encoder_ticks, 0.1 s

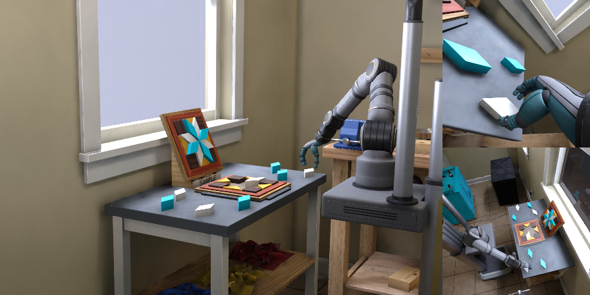R joints 81 37 36 105 -1 12 -36, 417 -339 50, 0 0 -100, 94 -35 0, 48, tips 13 8 105, 18 69 105, 3 70 105. Torso joints 513. Base. Camera -437 1891 527, 49 -86 -17, -87 -49 1
2969,2469,2458,3246,2040,2183,1643,48,13,8,105,18,69,105,3,70,105,513,0,0,2048

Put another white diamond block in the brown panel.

2973,2502,2464,3242,2033,2165,1626,48,13,8,105,18,70,105,4,70,105,513,0,0,2048
